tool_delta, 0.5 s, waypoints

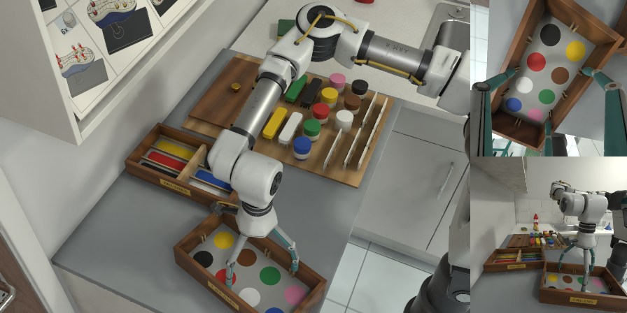R 40 1029 617, 0 100 0, 67 0 74, 163, tips 0 -87 200, 77 44 200, -77 43 200. Base. Camera 1087, 0 74 67, 100 0 0

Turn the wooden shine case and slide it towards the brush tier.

R507509501500500485496t500501500i493498502m506497502 B500500500
